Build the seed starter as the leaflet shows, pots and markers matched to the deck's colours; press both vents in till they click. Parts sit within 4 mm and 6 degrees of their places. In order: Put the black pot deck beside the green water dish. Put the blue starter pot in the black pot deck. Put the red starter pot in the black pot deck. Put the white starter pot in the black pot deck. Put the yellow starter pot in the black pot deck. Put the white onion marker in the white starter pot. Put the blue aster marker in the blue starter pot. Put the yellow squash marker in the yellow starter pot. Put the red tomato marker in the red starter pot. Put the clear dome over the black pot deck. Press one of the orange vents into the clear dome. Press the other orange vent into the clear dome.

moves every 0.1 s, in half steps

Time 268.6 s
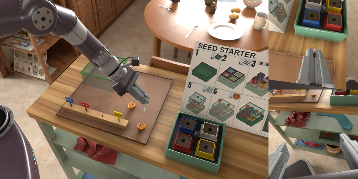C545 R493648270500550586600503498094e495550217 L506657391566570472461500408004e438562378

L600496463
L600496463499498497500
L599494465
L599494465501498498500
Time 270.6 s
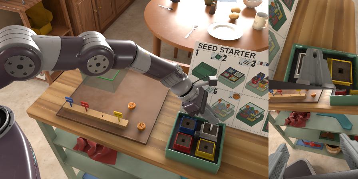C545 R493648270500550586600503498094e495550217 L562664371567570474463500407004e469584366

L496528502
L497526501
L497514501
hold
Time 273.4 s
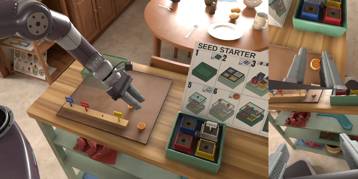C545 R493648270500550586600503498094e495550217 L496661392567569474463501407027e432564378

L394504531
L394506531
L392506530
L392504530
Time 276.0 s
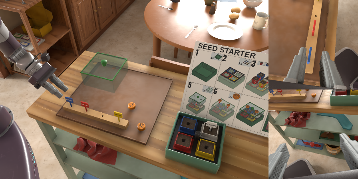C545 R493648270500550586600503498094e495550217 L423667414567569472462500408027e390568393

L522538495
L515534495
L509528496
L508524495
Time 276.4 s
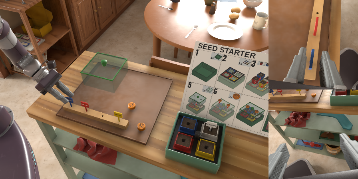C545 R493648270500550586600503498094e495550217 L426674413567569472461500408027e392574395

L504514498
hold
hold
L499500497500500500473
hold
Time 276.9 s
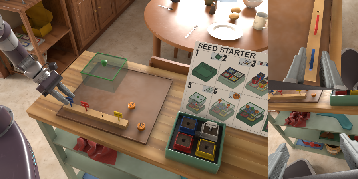C545 R493648270500550586600503498094e495550217 L426675413567569472461500408027e392576396

hold
hold
L500498500
hold
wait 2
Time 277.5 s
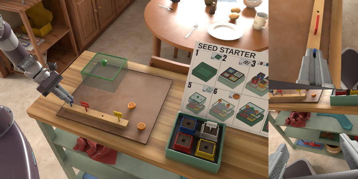C545 R493648270500550586600503498094e495550217 L427675413567569472461500408004e392576396

L498476499
L500452500
L506434499
L518426497
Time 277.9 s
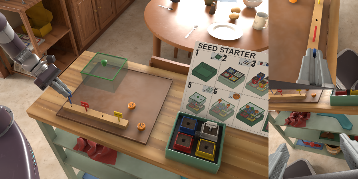C545 R493648270500550586600503498094e495550217 L428665413566570473461501408004e393568393

L550440495
L580462493e546474482
L596482493e553488486
L602492494e555496491
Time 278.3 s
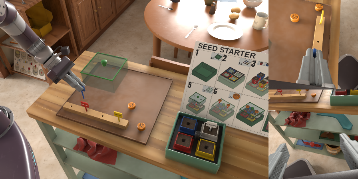C545 R493648270500550586600503498094e495550217 L445657411566570472461500408004e402561389

L603496493e555500491
L601496489501498498500e557502491
L601496485e556502490
Re501500498 L602496483e555506487
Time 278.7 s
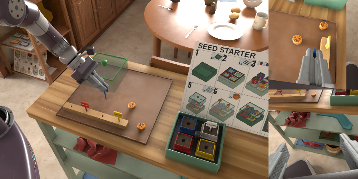C545 R493648270500550586600503498094e495550218 L468657409566570472461500408004e415561388

L601496480
L601496477
L597496472
L597496468
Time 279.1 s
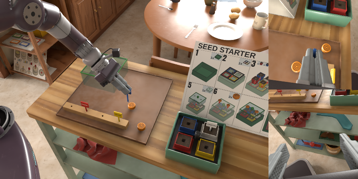C545 R493648270500550586600503498094e495550217 L490657403566570472461500408004e427562384

L596496465
L596494463501498498500
L595494460
L593496456
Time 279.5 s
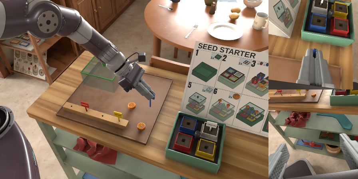C545 R493648270500550586600503498094e495550217 L512656395566570473462500408004e439564379

L592496453499498497500
L590496452
L585496454
L580496458500498500500
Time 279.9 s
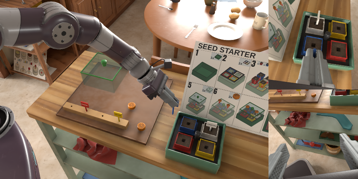C545 R493648270500550586600503498094e495550217 L532656385566570473462500407004e450568374

L563496466
L542496477
L522496488
hold
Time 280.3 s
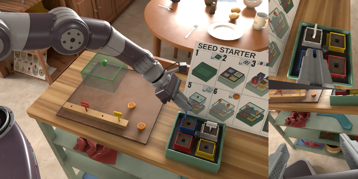C545 R493648270500550586600503498094e495550217 L540656380566570473463500407004e455570371

hold
hold
hold
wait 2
L494498501
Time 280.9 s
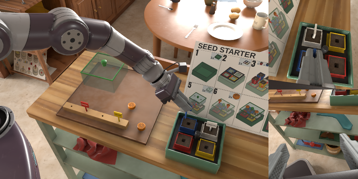C545 R493648270500550586600503498094e495550217 L540656380567570473463500407004e455570371

hold
hold
hold
L514510492
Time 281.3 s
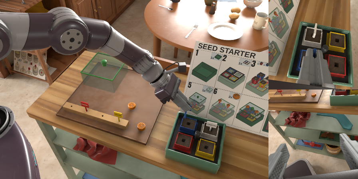C545 R493648270500550586600503498094e495550217 L540656380567570473463500407004e455570371

L529522487501502498500
L521530492
L507532497
L500530500
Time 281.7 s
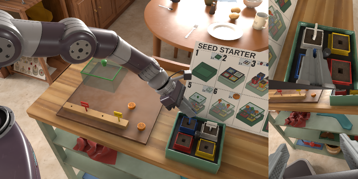C545 R493648270500550586600503498094e495550217 L544663378567570473462500408004e459576370

L497528501
L497528501500500500500
L497526501
L497516501
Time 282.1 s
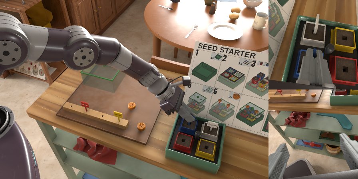C545 R493648270500550586600503498094e495550217 L544669379566570473462500408004e460582371

hold
hold
hold
L497498501
L497498501500500500520
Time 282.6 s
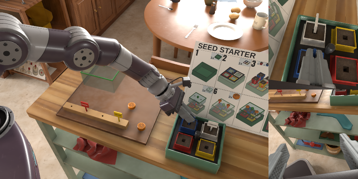C545 R493648270500550586600503498094e495550217 L544669379567570473462500408004e460582371

hold
hold
hold
hold
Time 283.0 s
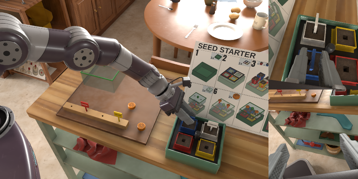C545 R493648270500550586600503498094e495550217 L544669379566570473462500408024e460582371

hold
L491476504
L480456506
L456450511
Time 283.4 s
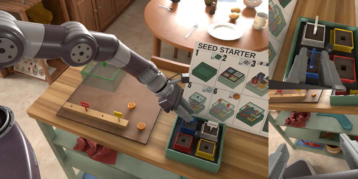C545 R493648270500550586600503498094e495550217 L542665379567570473462501407024e458578371

L431458516500500500503
L411478518
L399498520
L396506521
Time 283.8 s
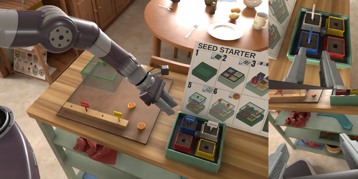C545 R493648270500550586600503498094e495550217 L524660383567569474463501407027e447568372

L396508521
L394510520
L396510521
L394508520
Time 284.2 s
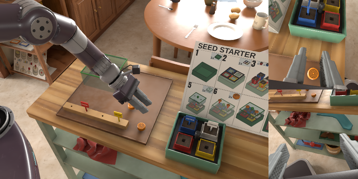C545 R493648270500550586600503498094e495550217 L502661388567569474463501407027e435565375

L394508520
L400508518
L405508517
L423508514
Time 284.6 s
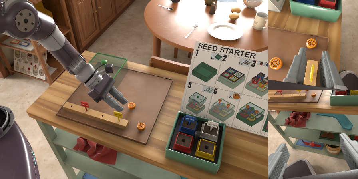C545 R493648270500550586600503498094e495550217 L483663391567569473463501407027e423563379

L447506510
L472502504
L490500501500502500500
hold
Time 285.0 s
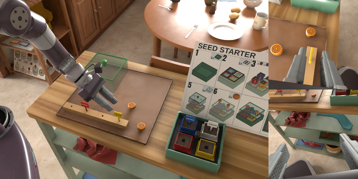C545 R493648270500550586600503498094e495550217 L473664393567569473462501408027e420563380

hold
L508516495
L518534490499500502500
L518538490
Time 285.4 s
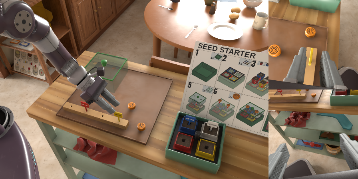C545 R493648270500550586600503498094e495550217 L475668392566570472461500408027e422566381

L513532494
L508528495
L505524496
L502514497
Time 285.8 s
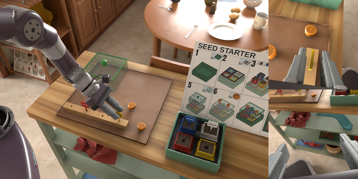C545 R493648270500550586600503498094e495550217 L478675391566570472461500408027e424572382

L498504499
hold
L497498501500500500473
hold
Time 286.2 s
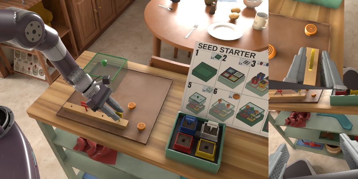C545 R493648270500550586600503498094e495550217 L478675391566570472461500408026e424573382

hold
L498500499
hold
hold
L498478499
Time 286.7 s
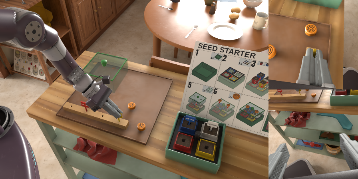C545 R493648270500550586600503498094e495550217 L478675391566570472461500408004e424573382

L498454499
L505434496
L515428491
L539440479
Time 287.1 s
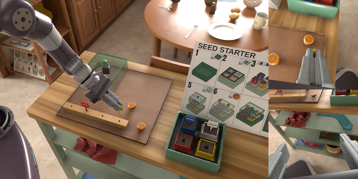C545 R493648270500550586600503498094e495550217 L481661389566570473462500408004e423562378

L564460469
L581478460500500500500
L587490457
L588494456500500500500
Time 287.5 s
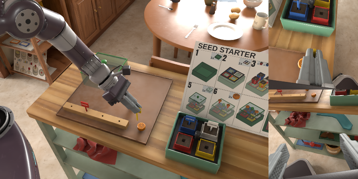C545 R493648270500550586600503498094e495550217 L499658381565571473462500408004e431559371

L588494456500500500500
L588492456
L587494457500500500500
L586494456
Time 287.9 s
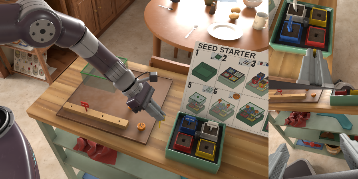C545 R493648270500550586600503498094e495550217 L518657371564572472461499408004e443561366

L588494456502498501500
L588494456
L587496457
L583494460
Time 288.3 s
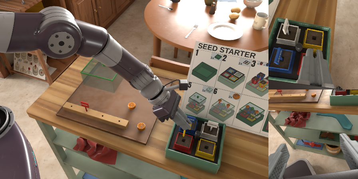C545 R493648270500550586600503498094e495550217 L538657361563573473462499408004e454565361

L577494463500500500500
L560494471
L540496480
L520496491501498498500
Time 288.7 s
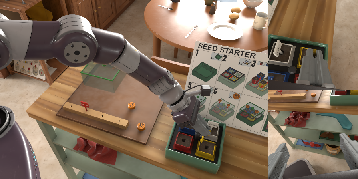C545 R493648270500550586600503498094e495550217 L550656355563573474462499408004e463568357

hold
hold
L497498501
L500500500
